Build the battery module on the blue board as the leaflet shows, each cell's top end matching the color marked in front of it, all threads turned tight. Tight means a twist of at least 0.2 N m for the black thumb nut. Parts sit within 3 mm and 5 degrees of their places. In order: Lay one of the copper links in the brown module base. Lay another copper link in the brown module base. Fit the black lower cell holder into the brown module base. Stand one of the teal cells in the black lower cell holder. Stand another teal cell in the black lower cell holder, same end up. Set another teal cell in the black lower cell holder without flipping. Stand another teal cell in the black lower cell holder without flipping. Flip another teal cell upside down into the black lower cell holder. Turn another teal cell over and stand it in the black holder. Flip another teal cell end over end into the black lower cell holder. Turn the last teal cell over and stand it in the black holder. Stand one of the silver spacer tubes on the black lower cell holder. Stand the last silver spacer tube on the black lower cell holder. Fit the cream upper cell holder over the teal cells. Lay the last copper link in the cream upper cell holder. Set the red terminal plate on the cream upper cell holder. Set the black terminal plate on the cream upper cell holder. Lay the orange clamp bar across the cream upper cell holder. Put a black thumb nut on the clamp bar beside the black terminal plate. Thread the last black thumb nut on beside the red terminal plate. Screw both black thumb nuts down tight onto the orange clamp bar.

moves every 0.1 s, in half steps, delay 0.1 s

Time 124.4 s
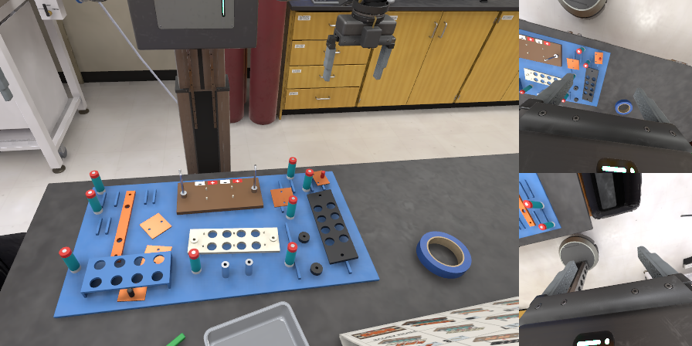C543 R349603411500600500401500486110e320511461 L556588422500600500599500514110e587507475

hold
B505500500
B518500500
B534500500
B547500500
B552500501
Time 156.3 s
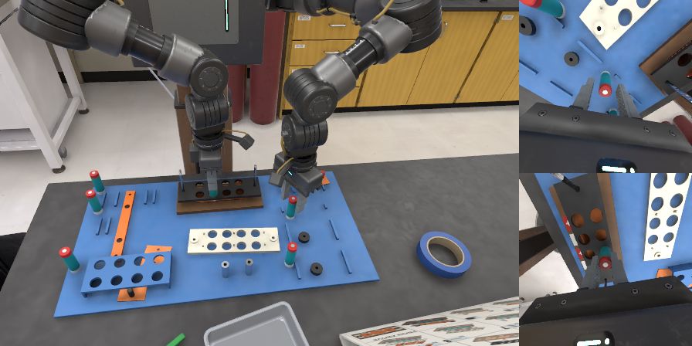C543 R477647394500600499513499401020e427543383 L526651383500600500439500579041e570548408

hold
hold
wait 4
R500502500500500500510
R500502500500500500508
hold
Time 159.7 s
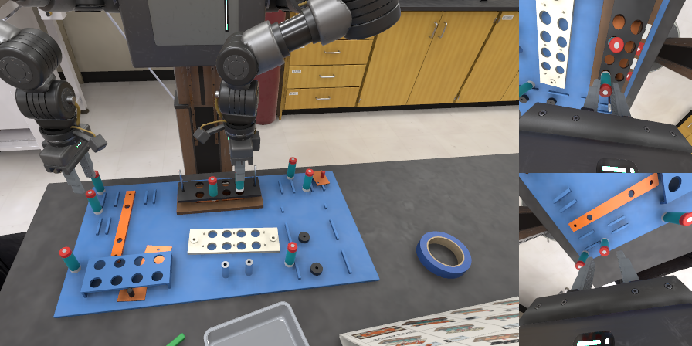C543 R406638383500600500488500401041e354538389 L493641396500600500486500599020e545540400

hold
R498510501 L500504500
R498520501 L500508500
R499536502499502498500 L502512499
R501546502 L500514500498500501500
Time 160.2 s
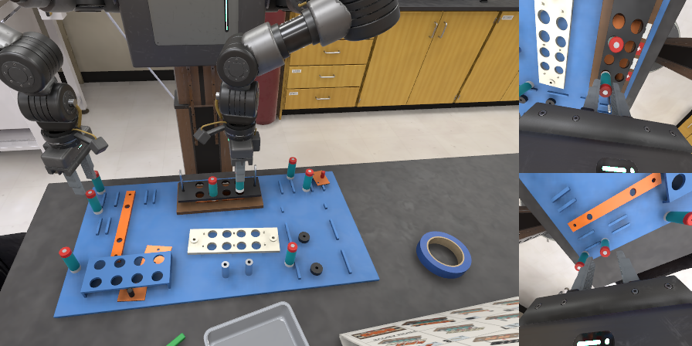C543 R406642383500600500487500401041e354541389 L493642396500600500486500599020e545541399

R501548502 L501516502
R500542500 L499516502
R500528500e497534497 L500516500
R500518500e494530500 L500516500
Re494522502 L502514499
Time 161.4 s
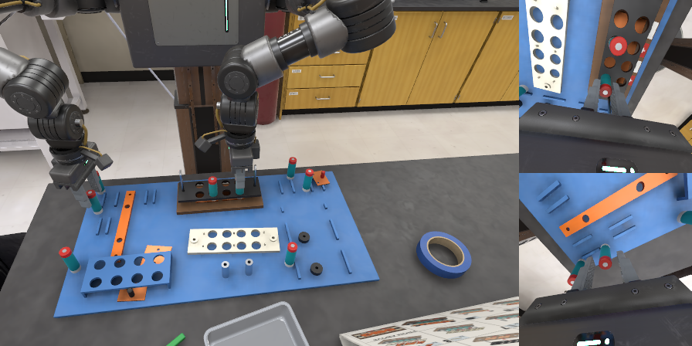C543 R406651383501600500487500401041e353551388 L493648396500600499486501599020e545546399

hold
hold
hold
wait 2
L501502502500500500510
L501502502500500500508
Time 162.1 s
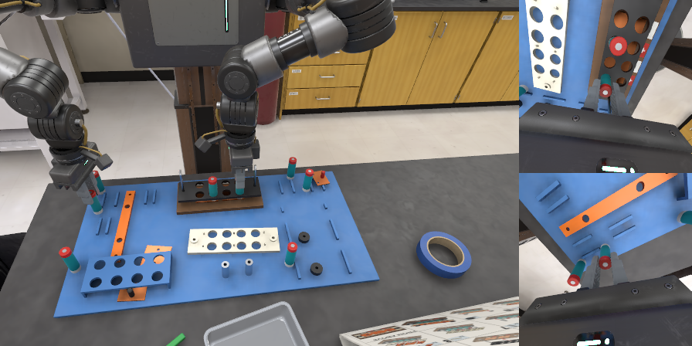C543 R406651383501600500487500401020e353551388 L493648396500600499486501599023e545546399

hold
hold
R500494500 L500492500
R500482500 L500480500
R502460501500498500500 L502458499
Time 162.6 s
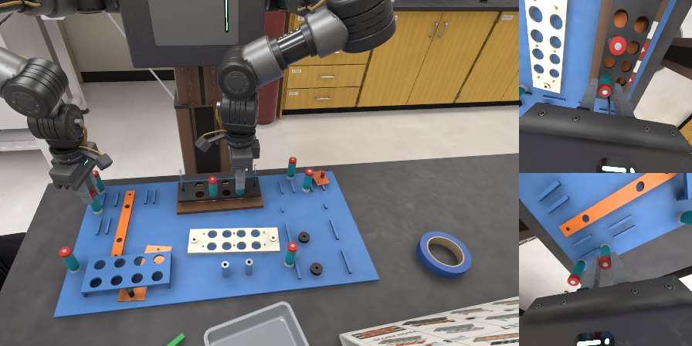C543 R406650383501600500487500401020e353550388 L493646396500600499486501599028e545545399

R507432502500496500500 L505436503e512442513
R523418508500488500500 L516428512500498500513
R547418514501474502500 L533436524500494500500
R576434521501460502500e571442481 L558464538502488499500
R597450524501450502500e592450473 L581494549502482501500
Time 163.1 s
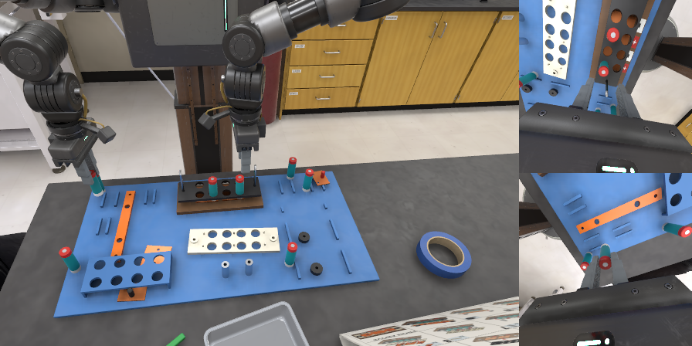C543 R413633386501600499503499400020e359537387 L499632400500600499482501598041e552533403

R609462527500444500500e605462474 L596516557502480501500
R611468528500442500500e608470477 L599524562500480500500
R610470531500442500500e612470485 L593522562500480500500
R608470531500442500500e616472492 L584520558502482499500
R610468531500440500500e613472499 L568516546502484499500
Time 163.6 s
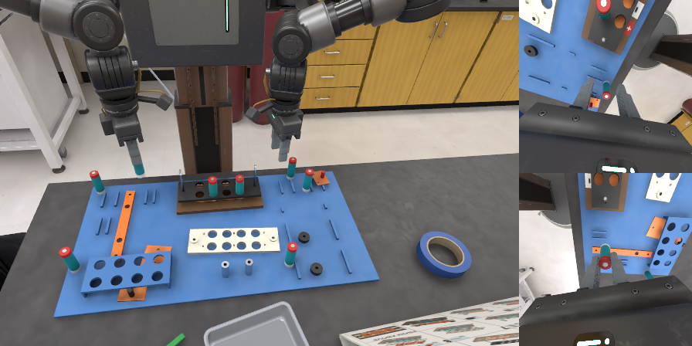C543 R440625392500600500550500413020e386528382 L522637414499600500466500594041e575537413

R609470529500440500500e609474506 L550512532501490498500
R609478529502440499500e608480510 L529506517499494498500
R609492529502440499500 L512502507
R600518525499446498500
R583550523499456498500
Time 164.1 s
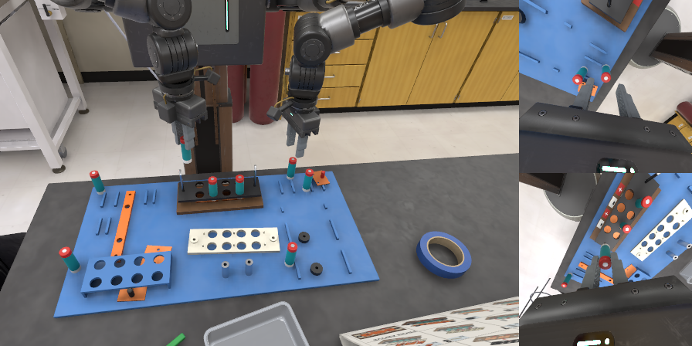C543 R467621400500600500585501448020e414525385 L529638419500600500461500592041e581538416

R560574515499468498500
R536588509499480498500
R515580502 L498500499
R502558501e517542495
R498532501e510520499
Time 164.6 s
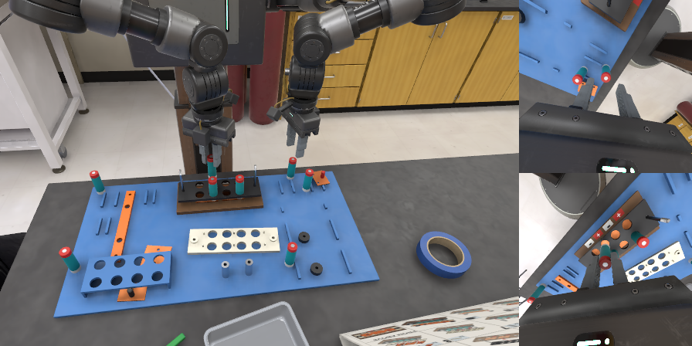C543 R476639402500600500593500462020e426539383 L529638418500600500461500592041e581538416

R496512501500500500500
hold
hold
hold
R500504500 L500508500
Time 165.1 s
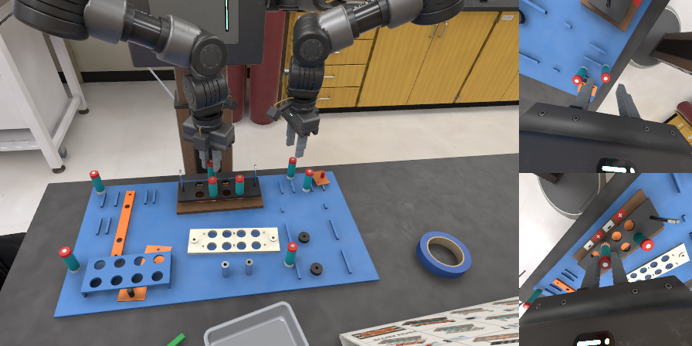C543 R475641402500600500593500462020e426540383 L529638419500600500461500592041e581538416

R500508500 L500520500
R500512500 L501536502502500501500
R500514500 L500548500
R500516500 L500548500
R500518500 L500540500
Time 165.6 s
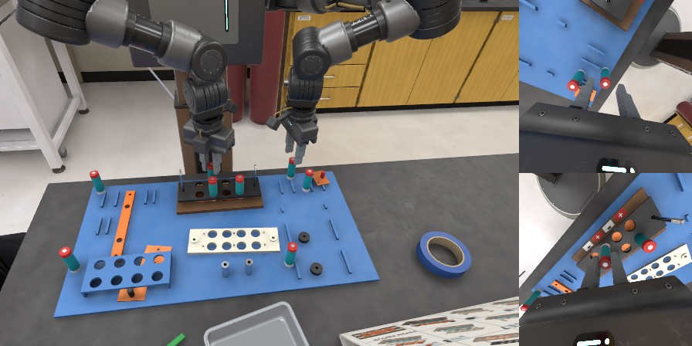C543 R476644402500600500593500462020e427543383 L529647419500600501461499592041e581547415

R500516500 L500528500
R500516500 L498518501
R500512500 L498508501
R500510500
hold
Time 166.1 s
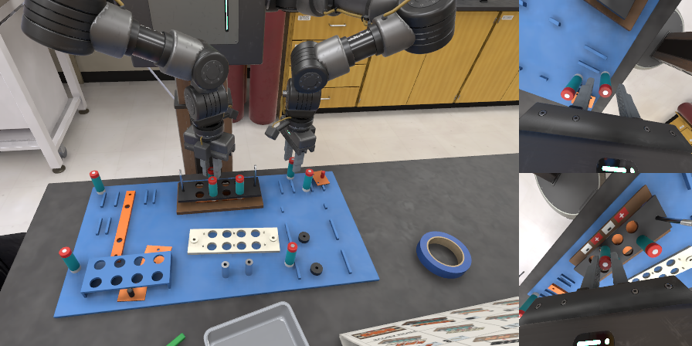C543 R476647402500600500593500462020e427546383 L529651419500600501461499592041e581551414

hold
L500500500500500500460
hold
hold
hold
hold
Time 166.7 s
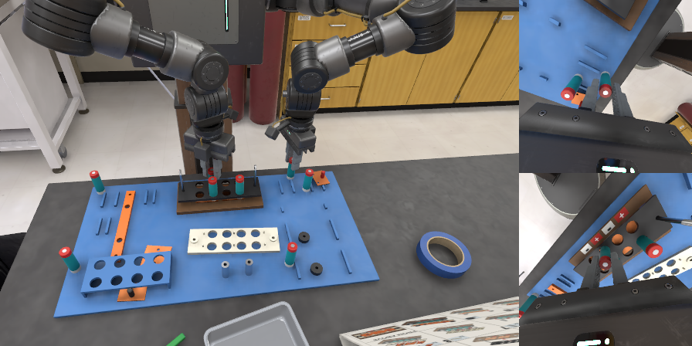C543 R476647402500600500593500462020e427546383 L529651419500600501461499592020e581551414

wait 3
R499502502500500500510
R499502502500500500508
hold
R500502500
hold
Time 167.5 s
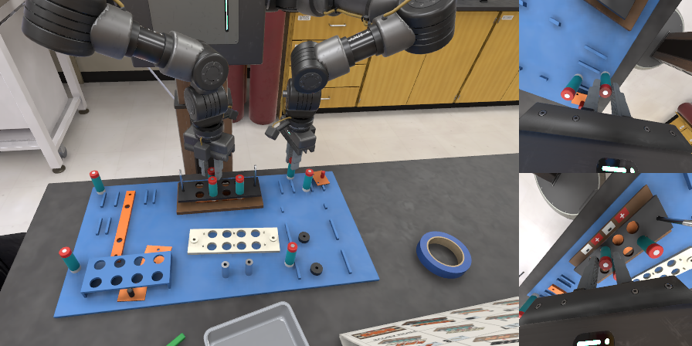C543 R475648402500600500593500462028e427546383 L529651419500600501461499592020e581551414

hold
R500492500 L500492500
R500480500 L500480500e499478502
R496462501 L496462499500498500500e497458503
R492442502 L489444497500494500500
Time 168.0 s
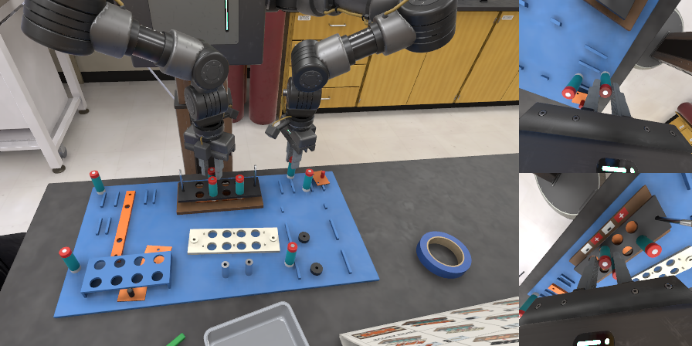C543 R476645402500600500593500462028e426543383 L529649418500600501461499592020e581547414

R477438500498500501513 L466438488500480500500
R452452498 L436452476499462498500
R421474498e431470489 L410468466499446498500
R395490495502500499500e407478485 L395476458500438500500
R383498494 L389478455500434500500
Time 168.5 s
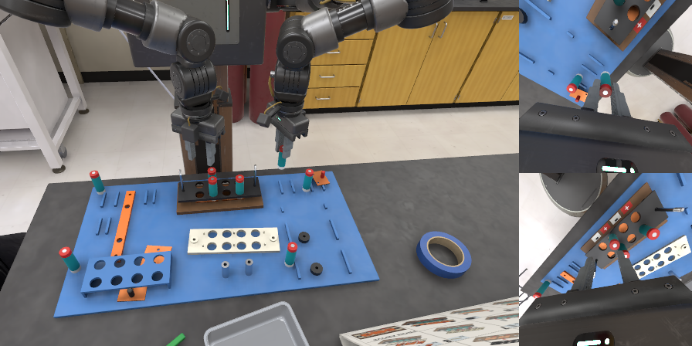C543 R465634402500600499593500462041e413534382 L516638414500600500437500578020e565536407

R381498497 L392480459500434500500
R382496499 L408492467498442501500e408492473
R382498499 L431510475498456501500
R382498499 L459526484498474501500
R381498497 L481532491500488500500
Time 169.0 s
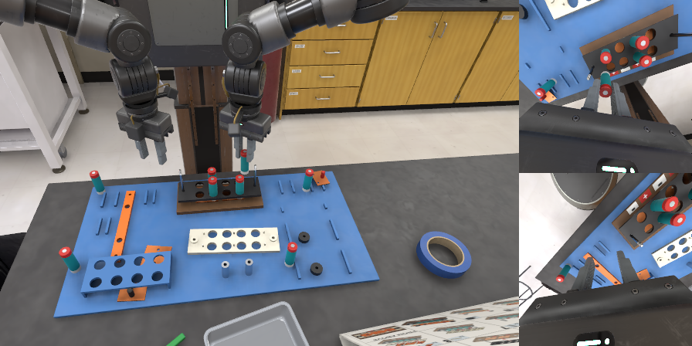C543 R436634401501600500593499462041e384534381 L493636405500600500409500541020e545536400

R383498496e373498530 L495528497
R385498497
R396502499
R411508499
R440518500
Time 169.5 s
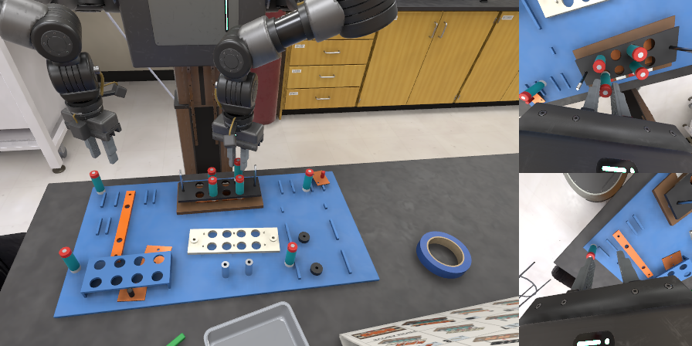C543 R408634400501600500593499462041e354536390 L492641404500600500408500538020e544540399

R468526498
R491524498
hold
hold
hold
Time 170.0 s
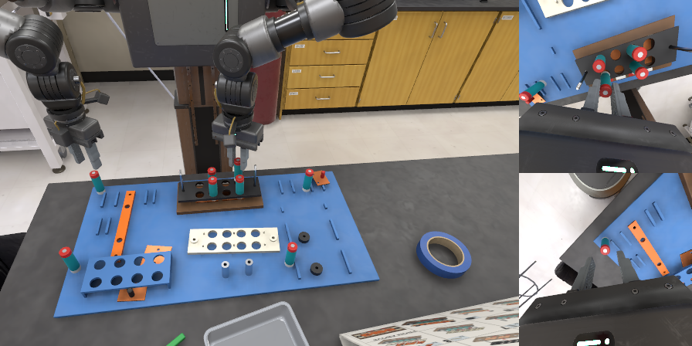C543 R402639400500600500593500462041e350540391 L492641404500600500408500538020e544540399

hold
R498508501 L500504500
R500520500 L500510500
R501536502 L500514500
R501548502 L500514500499498502500
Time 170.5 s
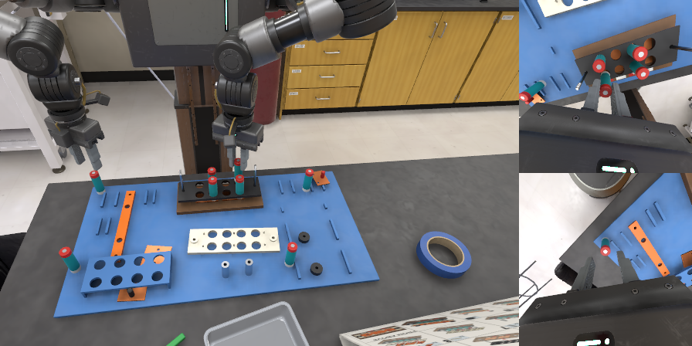C543 R402641400500600500593500462041e350543391 L492642404500600500408500538020e543541399

R499548502e510536489 L500516500
R501540502 L501516502500500500500
R502526499 L500516500
R500518500 L500516500
L500514500
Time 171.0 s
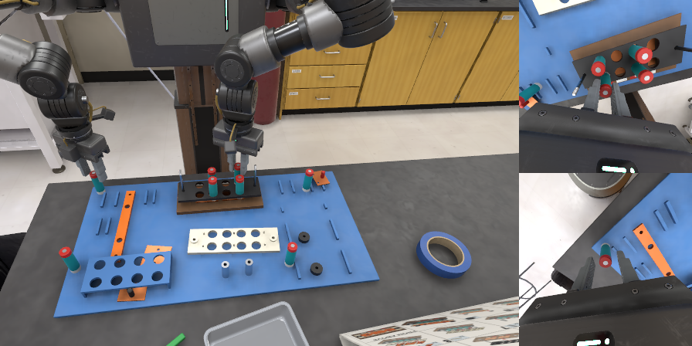C543 R402650400500600500593500462041e351550389 L492646404500600500407500538020e543544398

R499504502 L501510502
hold
hold
hold
R502498499500500500460
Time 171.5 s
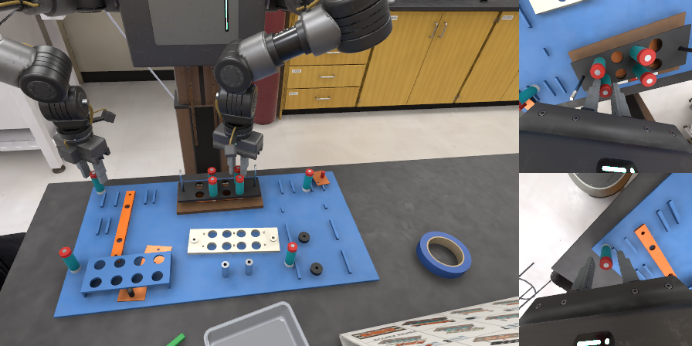C543 R402651400500600500593500462041e351550389 L492648404500600500407500538020e543546398

hold
hold
R500500500
hold
hold
L500502500
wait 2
L500502500500500500510
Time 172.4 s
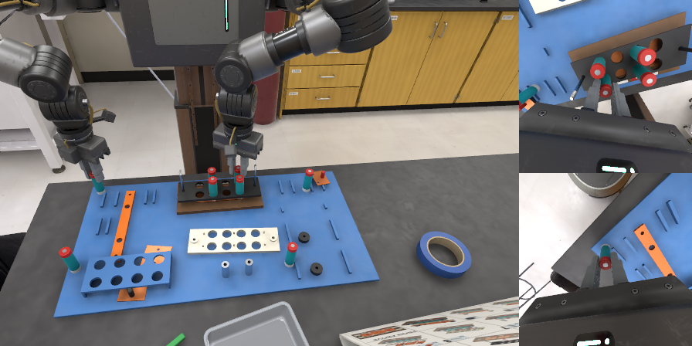C543 R402651400500600500593500462020e351550389 L492648404500600500407500538020e543546398

L500502500500500500508
hold
hold
R500494500 L500492500
R500480500 L500480500
R504458501499500498500 L502460499499500502500
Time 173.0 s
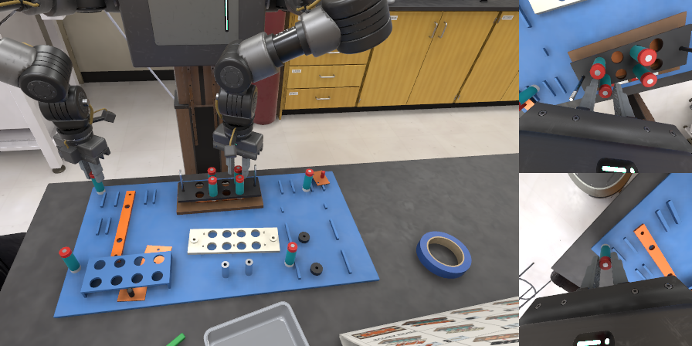C543 R402651400500600500593500462020e351549389 L492647404500600500407500538028e543545398

R510436499502500493500 L500440500499500504500
R530432496503500479500 L499434496495504514513
R556444491506500461500 L496444493488508526500
R577458486508500444500 L494460485482512542500e614502538
R593460477511500431500 L492468479478516556500
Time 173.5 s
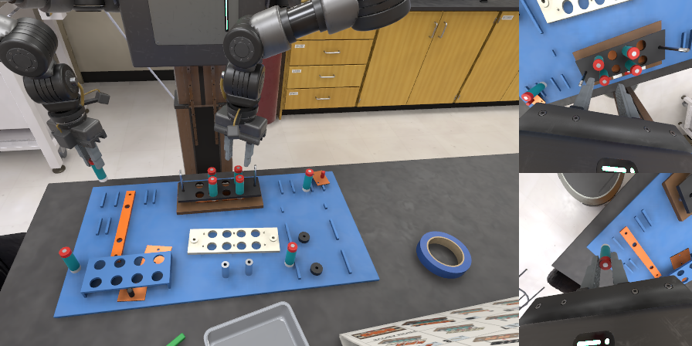C543 R409637399518598502591484462020e340544397 L491634403488599495409491542041e558537404

R599460476511500425500e426556557 L493472475475518562500
R603456477510500423500e446562546 L493470475472518567500
R602454477508500423500e465566532 L494468477472518567500
R599452476508502423500e478572518 L496464478471518570500
R593452475510502423500e494576508 L496464478471518568500
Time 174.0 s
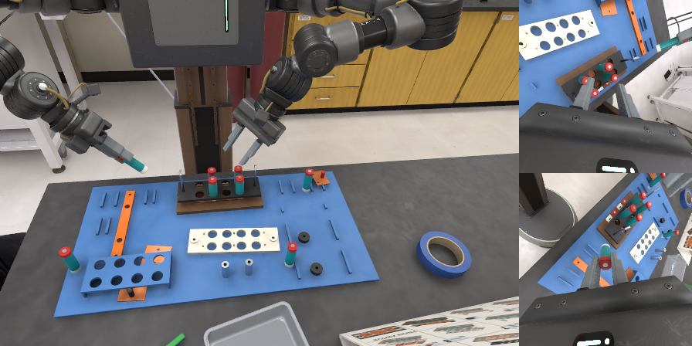C543 R433627394571570510567438459020e328558406 L489626398438576481431459559041e594559425

R591450476510502423500 L498462476471518568500
R586450475510500423500 L498460478471518570500
R581454476509500427500 L501460479471518570500
R572462483509502440500 L504462482473516563500
R564474491506502459500 L505468486477514554500
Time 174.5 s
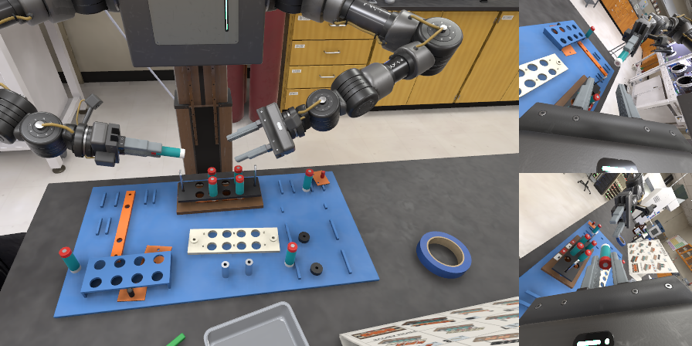C543 R454615388598515514520414452020e334579403 L489616392405526481469447579041e604580442

R553486498504502476500 L497478490482512542500
R542494501 L482488494490508525500
R528498503e523508484 L470494496495504514500e480520478
R513500503499500498500 L468496496
L472500497
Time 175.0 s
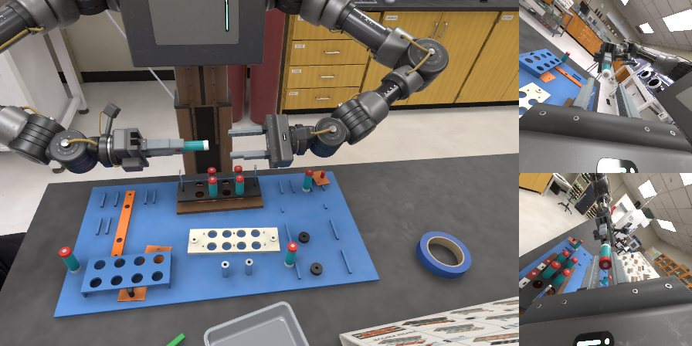C543 R465612387599500513507413450020e341585399 L486612390401500487488450586041e600587439

hold
hold
hold
hold
hold
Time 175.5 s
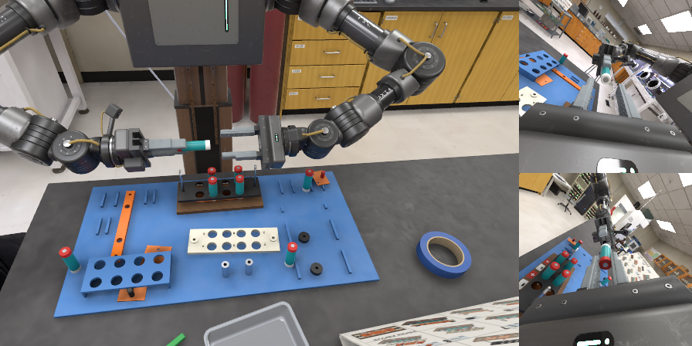C543 R465612387599500514506413451020e341585399 L484612390401500487489450586041e599588438

L485498500500498500500
L472498497
L455498495
L450500493
L457500493
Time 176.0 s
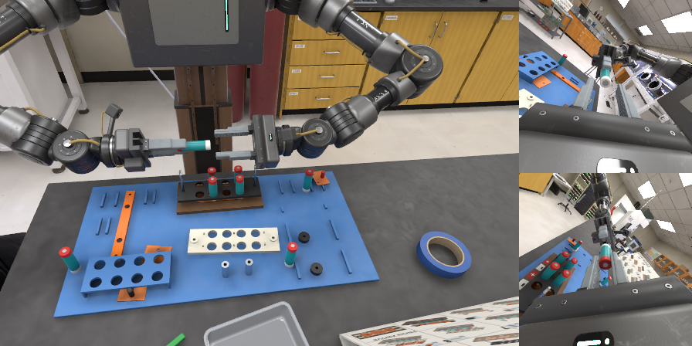C543 R465612387599500514506413451020e341585399 L478612389401500486488450586041e595590434

L470500496
hold
hold
hold
L500500500499500498460
